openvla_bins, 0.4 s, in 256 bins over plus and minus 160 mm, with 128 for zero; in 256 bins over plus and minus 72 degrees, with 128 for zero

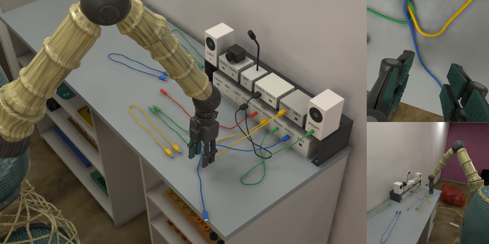R 59 109 1758, -4 79 61, 71 46 -54, 46. Base. Camera 2202, -4 -73 -68

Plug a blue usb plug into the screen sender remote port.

129 137 106 132 170 162 106 128 128 128
